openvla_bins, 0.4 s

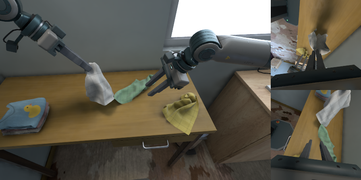R 63 -4 562, -51 46 72, -17 -88 44, 35. L -182 -88 500, 53 46 71, -51 -50 70, 7. Base. Head -5 49. Camera 1418, 0 -66 -75

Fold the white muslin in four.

133 127 127 128 128 128 70 131 135 133 126 125 133 8 128 128 128 128 128
